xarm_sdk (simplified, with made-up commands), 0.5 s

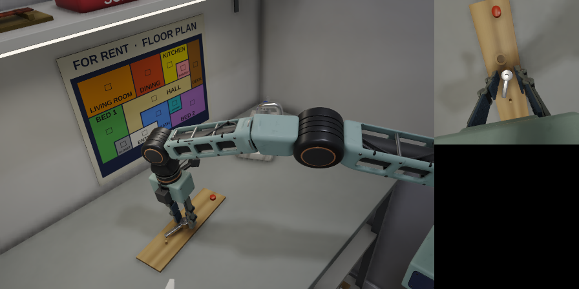R 620 337 39, 3 -14 -99, -97 -25 1, 39. Base. Camera 47 714 757, 61 -55 -57, -70 -71 -6
arm.set_servo_cartesian([619.9, 336.9, 39.3, 179.7, -8.3, -75.3])
arm.set_gripper_position(238)
base.move(0.0, 0.0, 0.0)

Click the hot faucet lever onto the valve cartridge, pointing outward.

arm.set_servo_cartesian([620.2, 336.9, 39.9, 179.7, -8.3, -75.3])
arm.set_gripper_position(0)
base.move(-0.1, 0.2, 0.0)
